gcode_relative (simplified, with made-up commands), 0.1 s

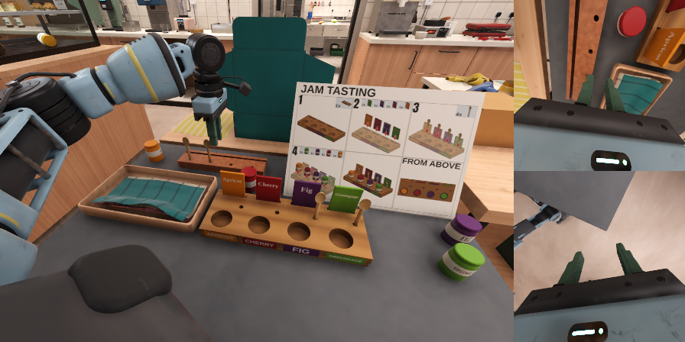R 358 -330 164, 1 0 -100, 91 -41 1, 60. L 537 472 132, -1 0 -100, -88 -48 1, 22. Base. Head 40 38. Camera 216 55 419, 60 51 -62, 64 -77 0

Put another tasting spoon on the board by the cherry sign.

T2 G91 G1 X1.6 Y16.1 Z-1.6 A0.0 B0.0 C0.0 S24.8
